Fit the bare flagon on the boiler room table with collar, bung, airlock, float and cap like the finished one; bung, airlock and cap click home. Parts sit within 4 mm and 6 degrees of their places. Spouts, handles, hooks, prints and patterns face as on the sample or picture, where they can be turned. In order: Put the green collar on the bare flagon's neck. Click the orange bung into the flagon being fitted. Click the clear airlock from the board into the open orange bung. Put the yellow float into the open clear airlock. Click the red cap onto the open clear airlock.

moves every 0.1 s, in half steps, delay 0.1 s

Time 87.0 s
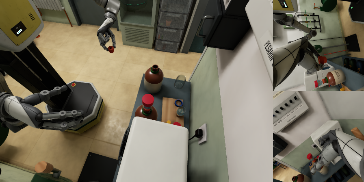C558 R448586298575537555558503419104t509490633i525612635m507613635r489613631e357645309 L461626407539560430588500548014t515470634i517427635m507451568r489453560e432583532

Lt504472490
hold
hold
B501499501
B507496502
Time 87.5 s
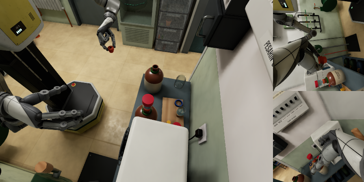C558 R448585298575537555559503419104t509490633i525612635m507613635r489613631e358645308 L461626407539560430587500548014t515470634i517427635m507451568r489453560e432583532

L500498500 B516492505
B525487509
B533483512
B541479515
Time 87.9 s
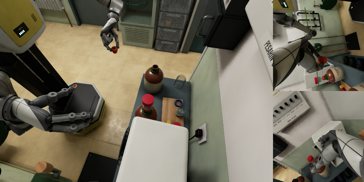C558 R457585295574537557560503420104t509490633i525612635m507613635r489613631e365645305 L469626404540560431586500550014t515470634i517427635m507451568r489453560e436583529

B547476517
B551474518
B554473519
B556472520
